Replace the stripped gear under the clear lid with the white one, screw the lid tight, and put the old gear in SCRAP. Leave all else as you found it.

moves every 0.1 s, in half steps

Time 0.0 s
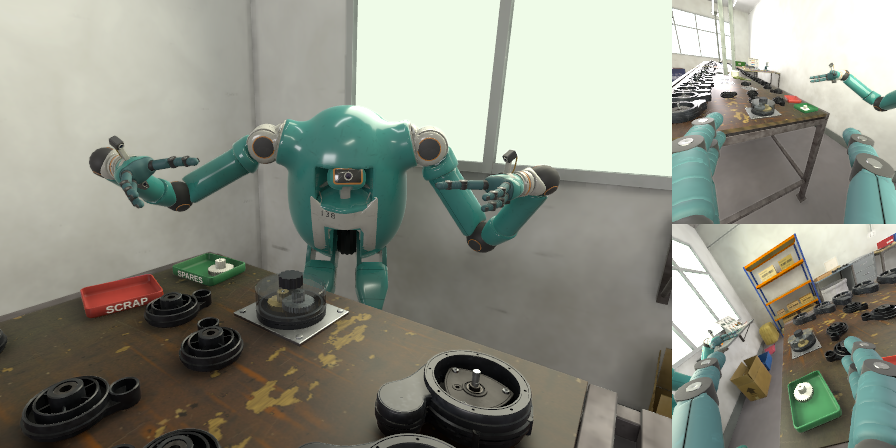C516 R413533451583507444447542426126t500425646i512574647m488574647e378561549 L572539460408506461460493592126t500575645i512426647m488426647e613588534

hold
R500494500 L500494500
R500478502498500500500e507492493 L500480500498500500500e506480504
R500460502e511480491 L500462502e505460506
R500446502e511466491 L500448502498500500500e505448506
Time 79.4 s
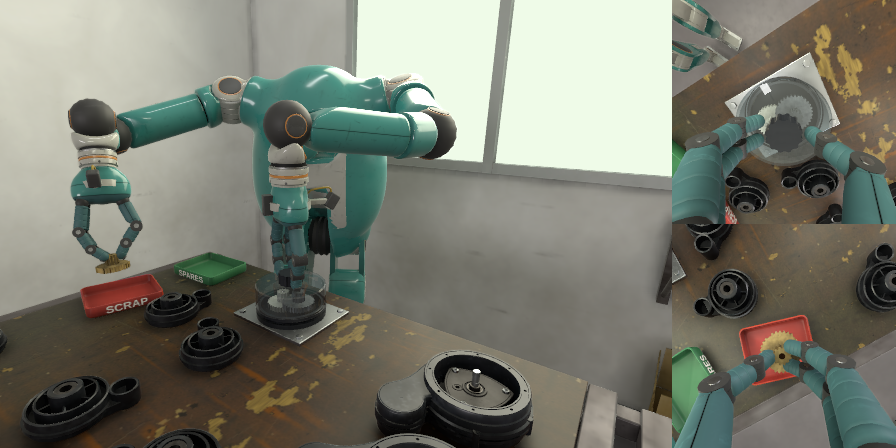C516 R404558410515595471411500454007t500482645i512508646m488506646e363513494 L483562398499600502536502407042t500531645i512471646m488472646e546507439

L502506499500502500500i500505500m500504500
Lt500495500i500505500m500504500
L499506503501502502500t500495500i500504500m500504500
L499506503503504501500t500495500i500505500m500504500
Lt500495500i500505500m500499500
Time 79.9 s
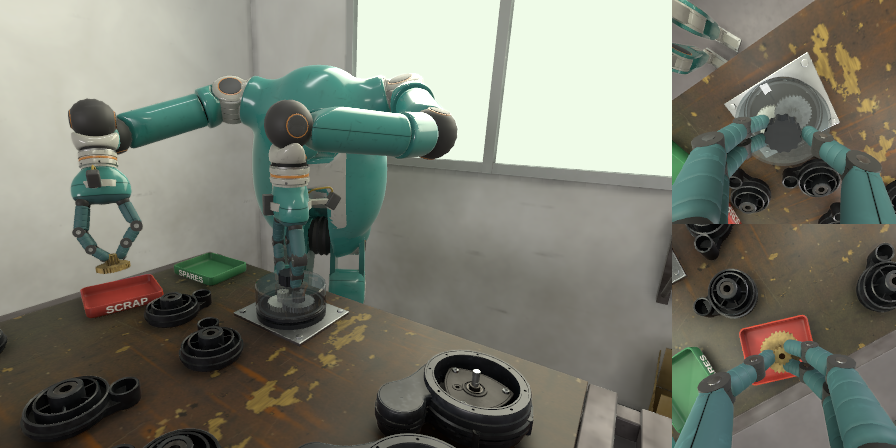C516 R404558410515595471411500454007t500482645i512508646m488506646e363513494 L484562398499600501534502406035t500528646i512476647m488475646e546507439

L498506501500504500500t500494500i500499500
L501506502500508500500i500499500
L501506502503522501500t500494499
L499508503503540501500t500494498i500506499m500504499
L499508503501568502500t500483494i500513496m500513497
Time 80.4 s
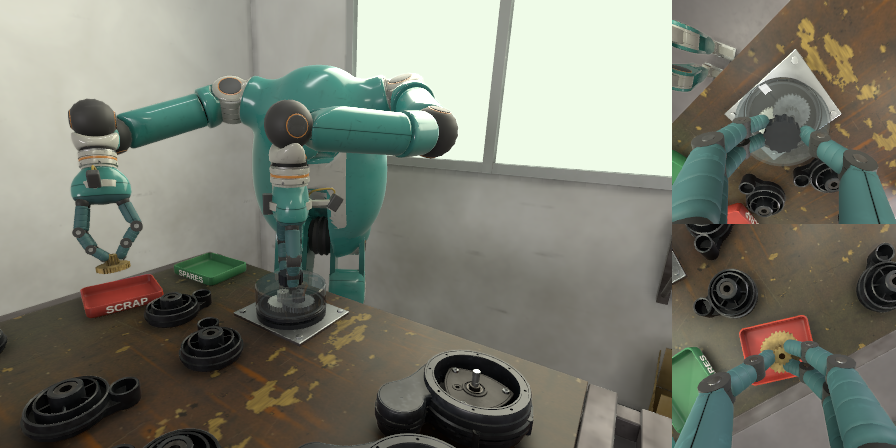C516 R404558410515595471411500454007t500482645i512508646m488506646e363513494 L484562398499600501512501401032t500525646i512476647m488475646e546507439

L499508503501592502500t500474489i500521493m500521494
L499506503502602499500t500472488i500521493m500521493e497498499
L499506503502604499500t500472488i500520493
L499506503502604499500
L502506503500604500500
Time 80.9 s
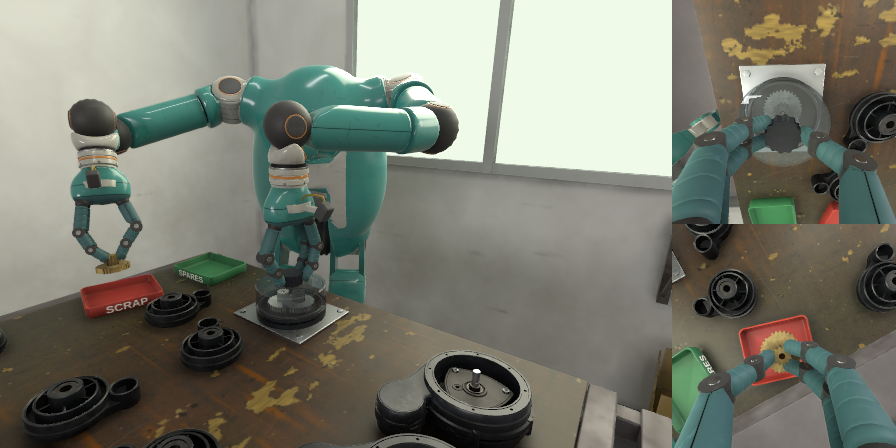C516 R404558410515595471411500454007t500482645i512508646m488506646e363513494 L483562398499600501428500431029t500524645i512479646m488477646e546505438

L502506503500602500500
L502506503502604499500
L502506503502604499500
L502506503502604499500
L504506502502604499500
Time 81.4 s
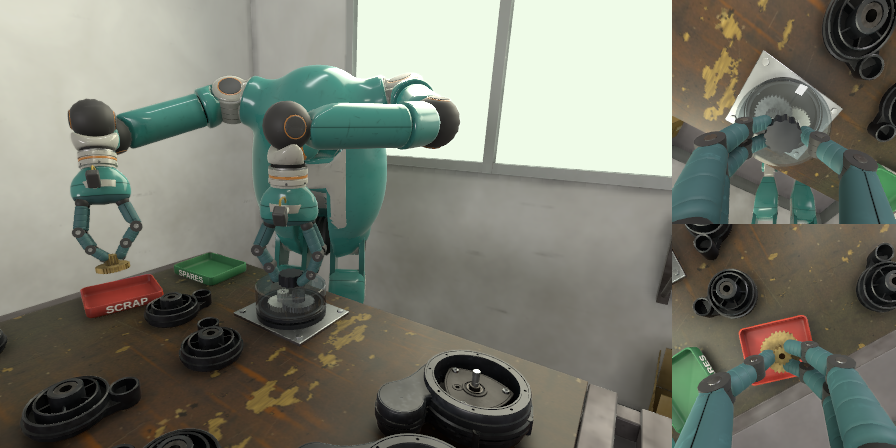C516 R404558410515595471411500454007t500482645i512508646m488506646e363513494 L483562398498600501402498519028t500524645i512479646m488477646e547502438

L505506504500602500500
L507506503500602500500
L506506501500600500500
L506506501502580499500e500504500
L506506501502560499500
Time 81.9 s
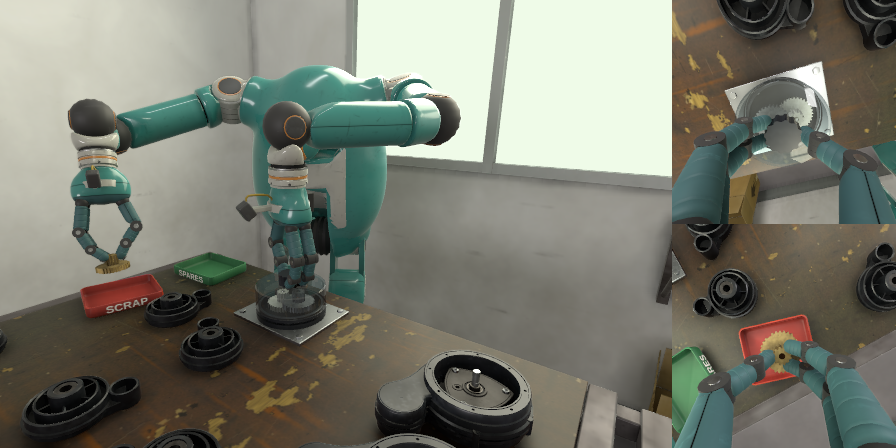C516 R404558410515595471411500454007t500482645i512508646m488506646e363513494 L483562398498600502444498583028t500524645i512479646m488477646e547501437

L506506501500550500500
L507506500500548500500
L507506500500546500500
L507506500499546498500
L506506498501546497500
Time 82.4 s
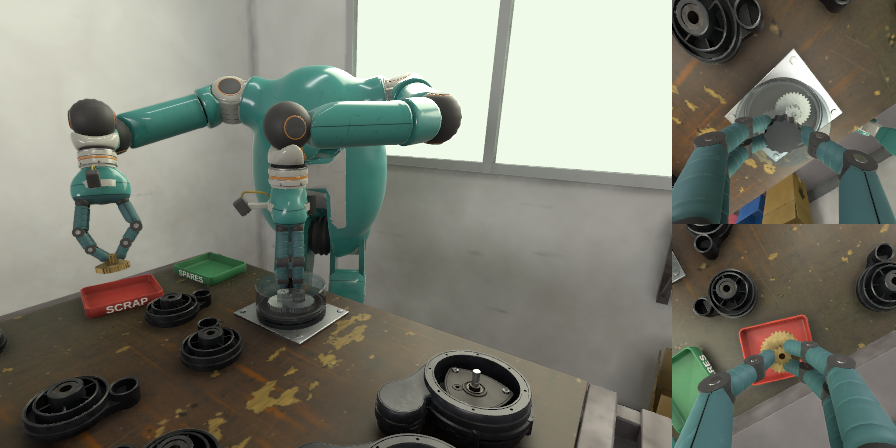C516 R404558410515594471411500454007t500482645i512508646m488506646e363513494 L483562398498600501490499599028t500524645i512479646m488477646e547500437

L506506498502544499500
L506506498500542500500
L506506498500542500500
L506506498500540500500
L506506498500538500500
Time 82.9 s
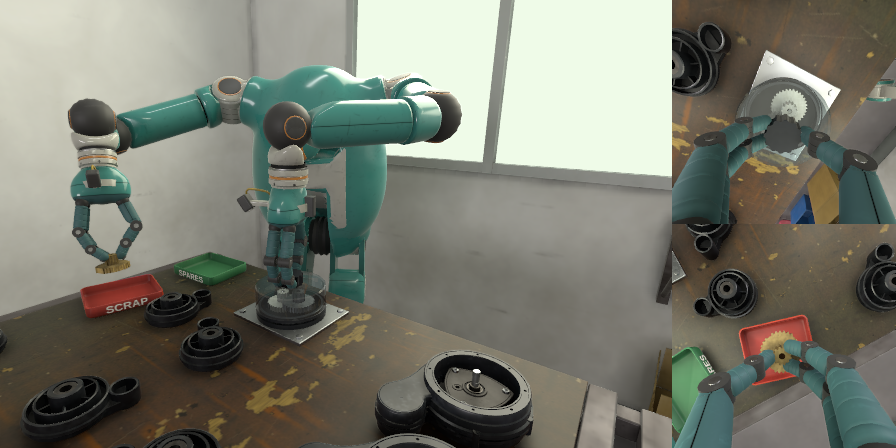C516 R404558410515594471411500454007t500482645i512508646m488506646e363513494 L483562399498600502527499596028t500524645i512479646m488477646e547500437

L506506498500536500500
L505506497499534498500
L505506497499532498500
L505506497500528500500
L505506497500526500500
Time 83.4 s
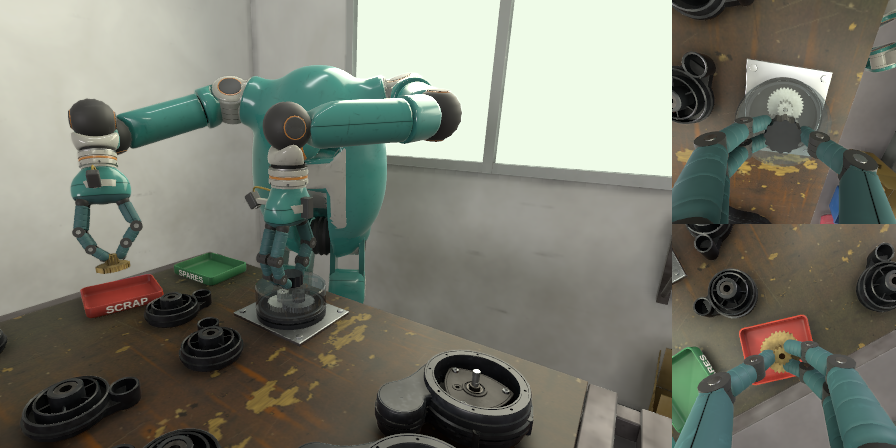C516 R404558410515594471411500454007t500482645i512508646m488506646e363513494 L483562399498600502554499584028t500524645i512479646m488477646e547499437

L505506497500522500500
L505506497500514500500
hold
hold
L505506497500506500500
